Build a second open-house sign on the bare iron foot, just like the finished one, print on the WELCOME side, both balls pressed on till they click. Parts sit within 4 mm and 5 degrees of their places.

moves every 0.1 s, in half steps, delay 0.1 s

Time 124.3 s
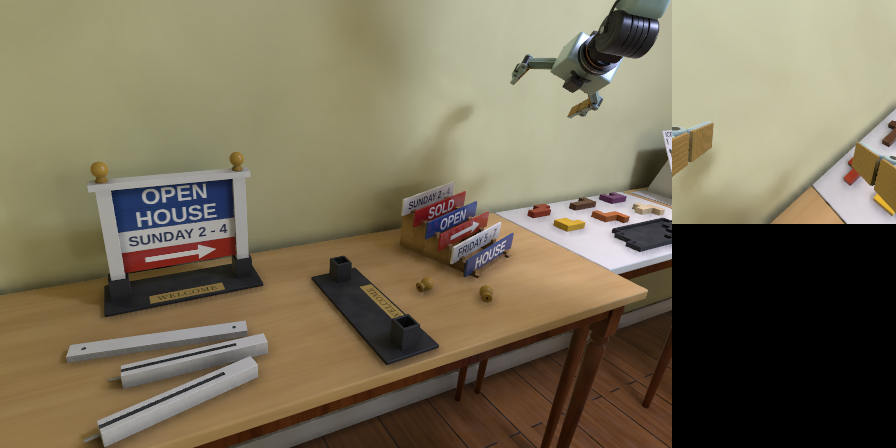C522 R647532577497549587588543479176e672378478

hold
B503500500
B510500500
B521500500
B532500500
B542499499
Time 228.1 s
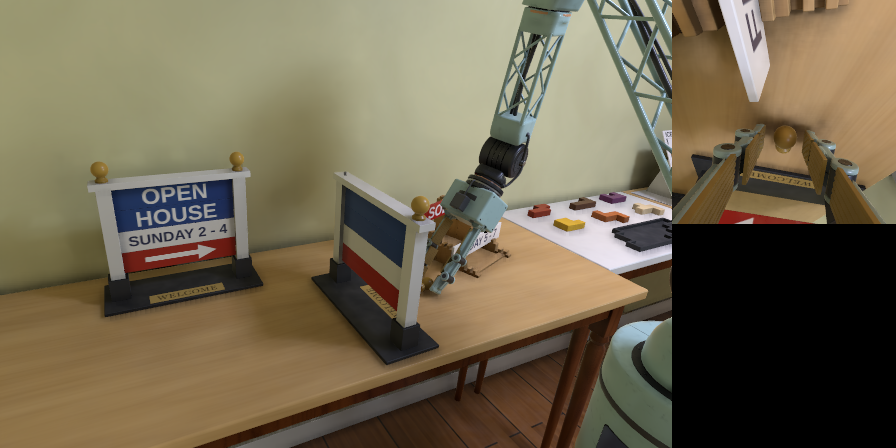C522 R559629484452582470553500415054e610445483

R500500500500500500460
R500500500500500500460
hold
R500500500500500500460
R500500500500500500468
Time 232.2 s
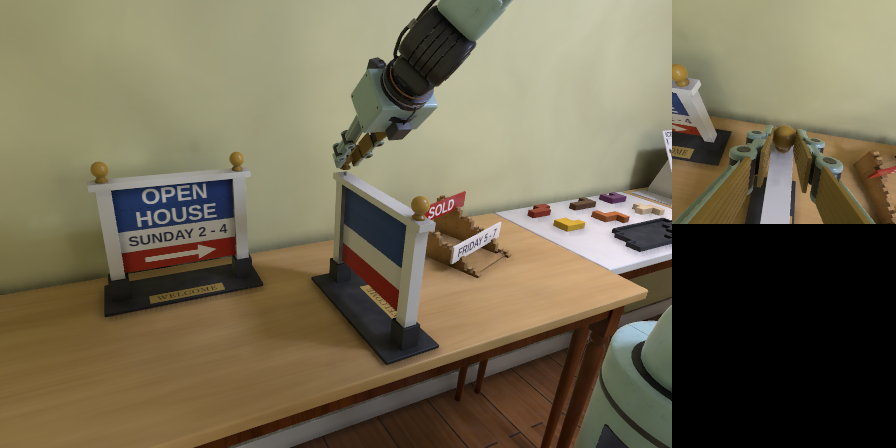C522 R507556485467568566590500544029e610413400

R501508502
R501510502
R502508499
R502508499
R500508500
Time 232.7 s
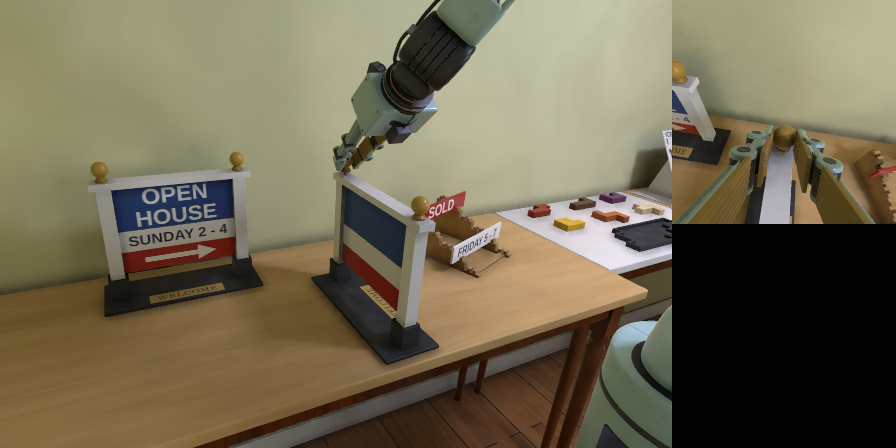C522 R508558485467567566590500544029e609413401

hold
hold
hold
hold
R500504500
R500508500
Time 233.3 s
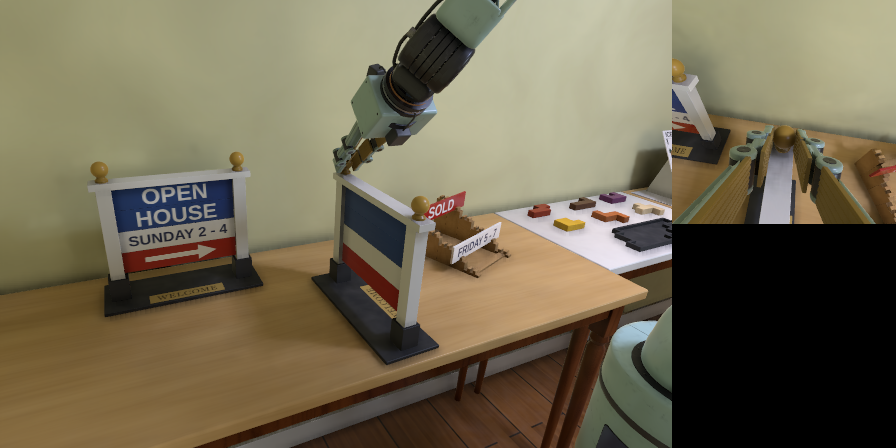C522 R507559485467568566590500544029e608414401

R499510503
R501508502
hold
hold
hold
R500500500
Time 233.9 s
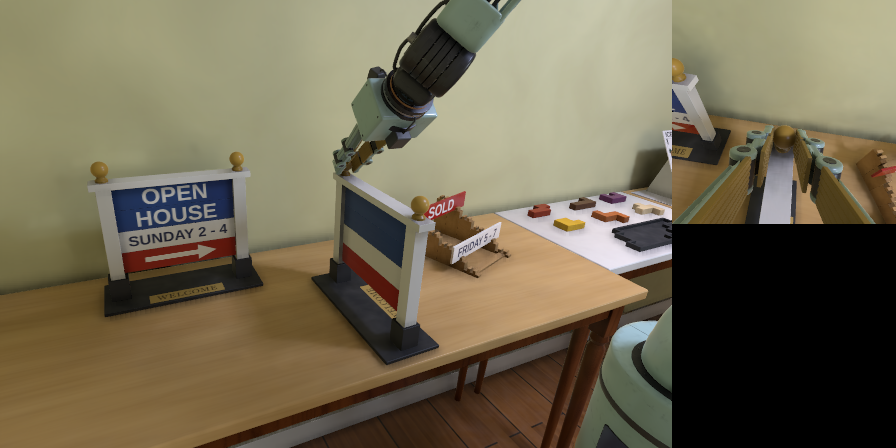C522 R507560485467567566590501544029e607414402

R502494499
hold
R502496499500500500500
R500498500
hold
hold
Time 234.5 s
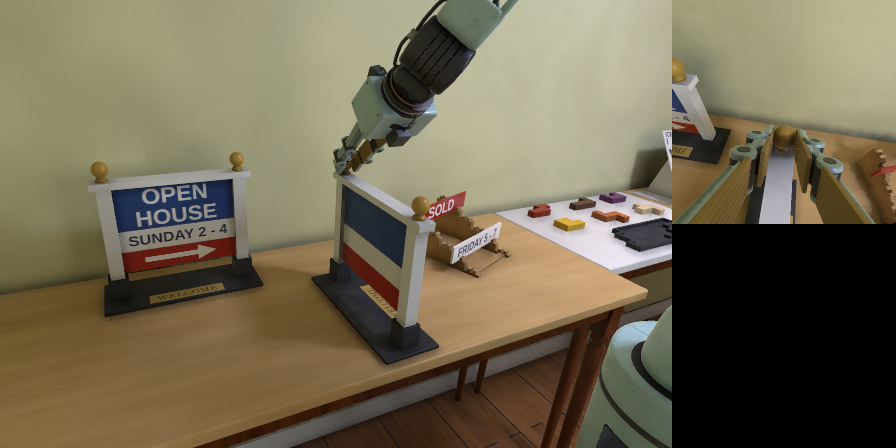C522 R508559485467568566590501544029e608414401

R500504500
R500508500
hold
R501504497
R500504500
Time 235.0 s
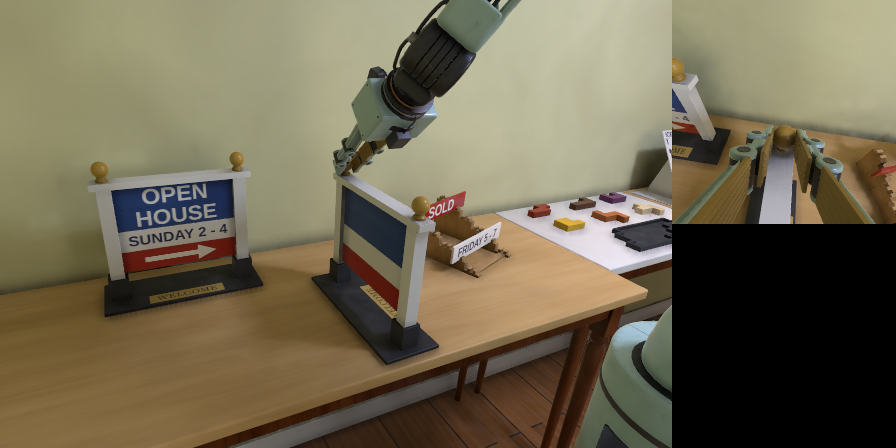C522 R507560485467567566590501544029e607414402

hold
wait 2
R500504500500500500540
R500504500500500500540
R500504500499500498540
R500500500499500498540
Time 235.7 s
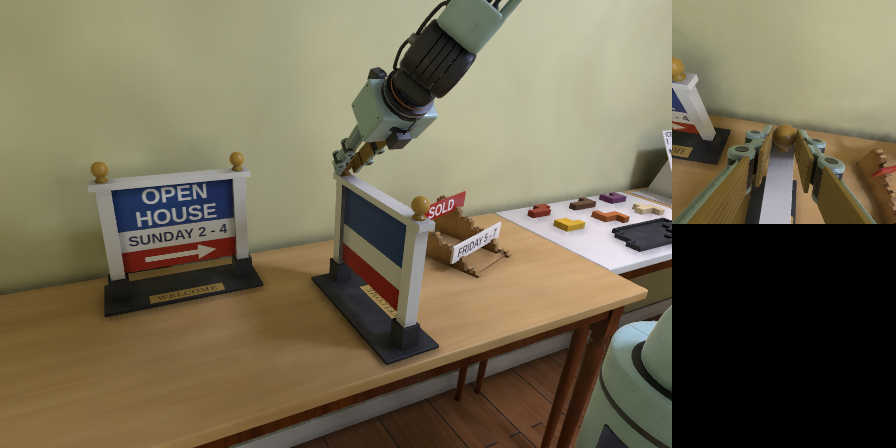C522 R507561485467567566590501544038e607414402

R500500500498500501528
R500500500
R500500500500500500500
hold
R500496500
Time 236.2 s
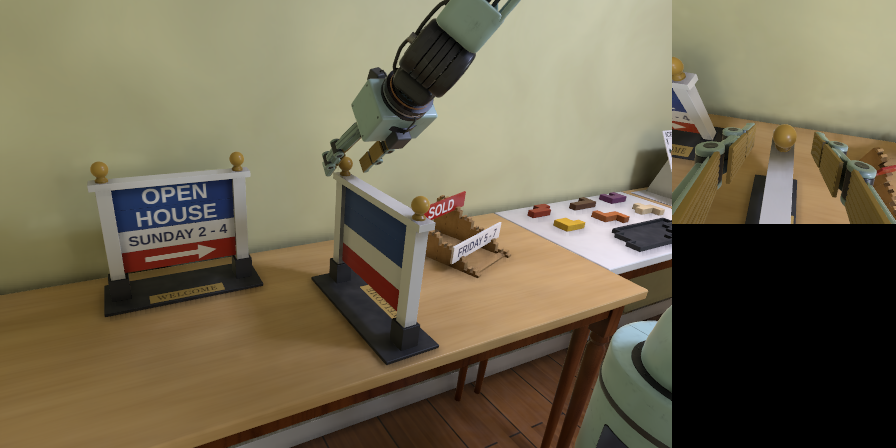C522 R507561485467567566590501544080e607414402

R500472500
R500442500
R502408499
R500388500
R500384500
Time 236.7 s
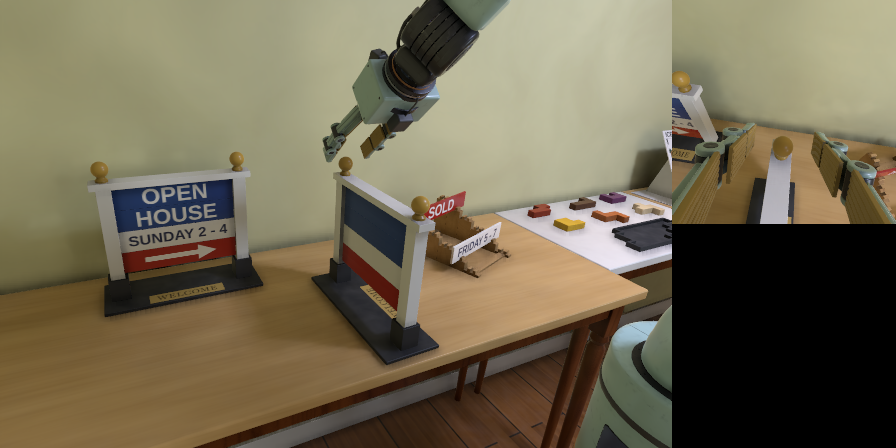C522 R507550485467567566590500544080e616412399

R498396501
R499422503
R501446502
R501472502
hold
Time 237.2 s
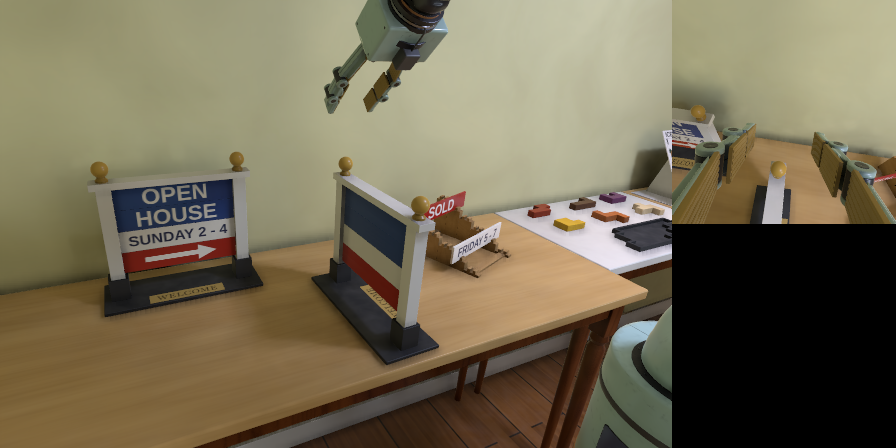C522 R508526485467568565590501544080e631409393

hold
hold
hold
hold
hold
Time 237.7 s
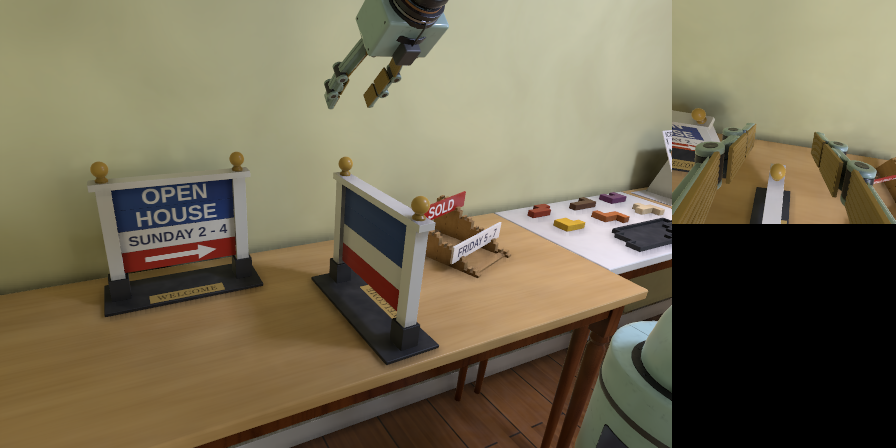C522 R508525485467567566590500544080e631409393

hold
hold
hold
hold
hold
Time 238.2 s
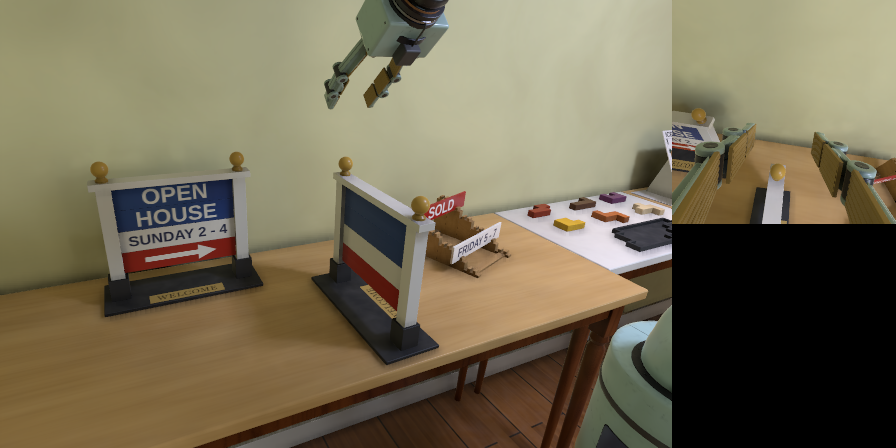C522 R508525485467567566590500544080e631409393

hold
hold
hold
hold
hold
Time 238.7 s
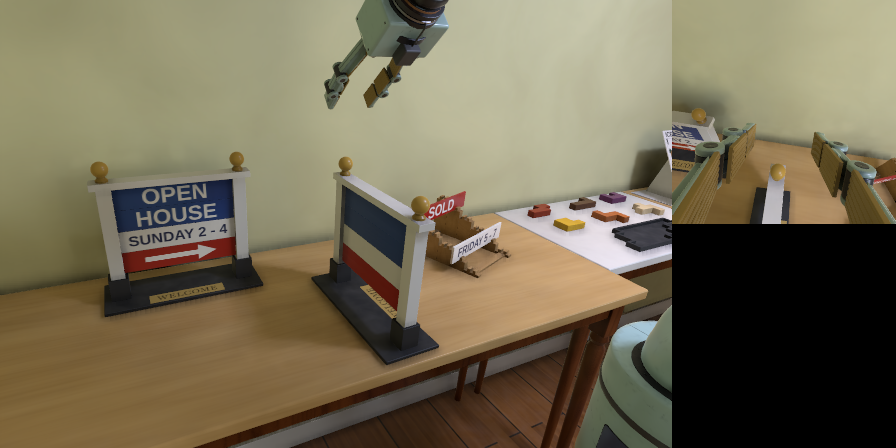C522 R508525485467567566590500544080e631409393

done
